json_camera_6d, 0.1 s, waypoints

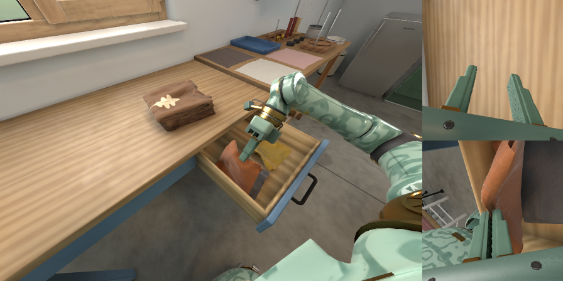R 99 49 419, -46 83 32, 57 0 82, 2. L -406 12 181, -6 9 99, 36 93 -6, 40. Base. Head -26 49. Camera 1127, 0 -66 -75
{"right": {"position": [0.099, 0.049, 0.419], "rotation": [-0.683, -0.560, 0.470, 0.568, -0.002, 0.823], "gripper": 0.002}, "left": {"position": [-0.406, 0.012, 0.181], "rotation": [0.930, -0.356, 0.090, 0.362, 0.930, -0.063], "gripper": 0.040}, "base": [0.000, 0.000, 0.000], "head": [-0.450, 0.851]}

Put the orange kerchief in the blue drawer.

{"right": {"position": [0.101, 0.049, 0.422], "rotation": [-0.684, -0.558, 0.470, 0.565, 0.003, 0.825], "gripper": 0.000}, "left": {"position": [-0.406, 0.012, 0.182], "rotation": [0.931, -0.351, 0.097, 0.358, 0.932, -0.063], "gripper": 0.040}, "base": [0.000, 0.000, 0.000], "head": [-0.445, 0.844]}
